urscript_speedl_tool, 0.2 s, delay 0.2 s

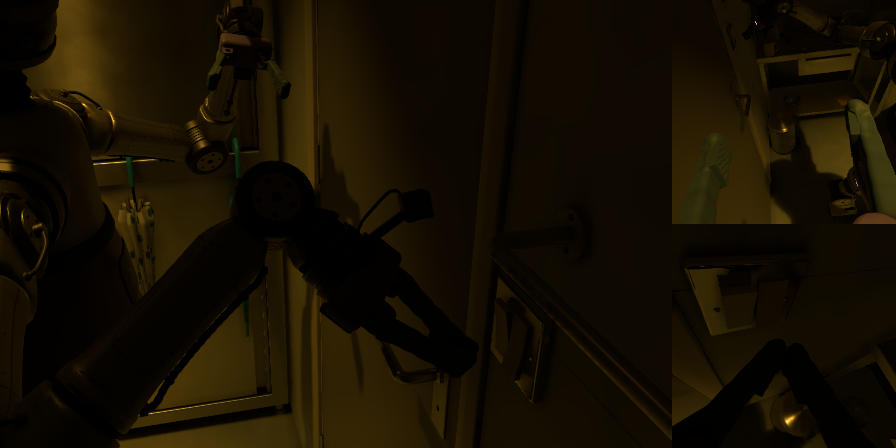R 107 352 494, 78 58 -23, -28 0 -96, 0. L -139 245 1077, 16 32 -94, -96 -17 -22, 100. Camera 1541, 0 41 91, 100 0 0

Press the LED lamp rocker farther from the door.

speedl(in_tool([0.015, -0.023, 0.048, 0.00, 0.00, 0.00]), a=5) # right
rq_move(254) # right
speedl(in_tool([0.000, 0.000, 0.000, 0.00, 0.00, 0.00]), a=5) # left
rq_move(0) # left
